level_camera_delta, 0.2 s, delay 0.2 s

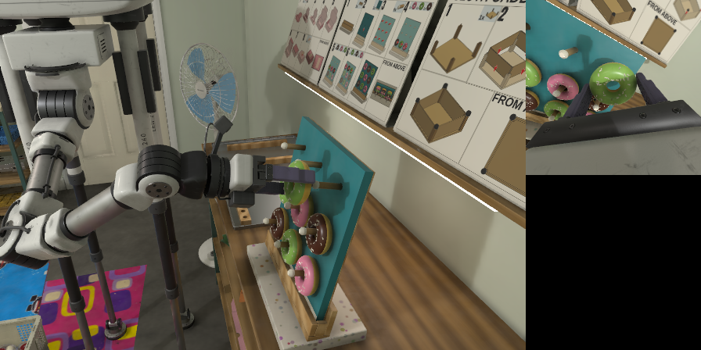R 50 301 580, 94 23 24, 33 -62 -71, 78. Base. Camera 1430, -1 44 90, 100 2 0

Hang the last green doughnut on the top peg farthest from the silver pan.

R504500502500501499499 B500500500
